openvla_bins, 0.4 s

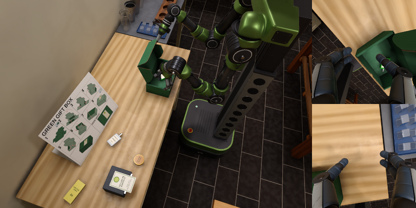R 11 -462 1572, -34 33 88, 35 -82 45, 75, tips 0 -47 145, 12 45 147, -12 46 147. L 44 -126 1338, -11 54 83, -53 -74 41, 57, tips 0 38 145, 12 -37 147, -12 -37 147. Base. Camera 2089, 3 -52 -85

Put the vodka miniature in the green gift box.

128 128 128 128 128 128 153 128 128 128 128 128 128 128 128 128 94 185 98 126 120 131 116 128 128 128 128 128 128 128 128 128 128 128 128
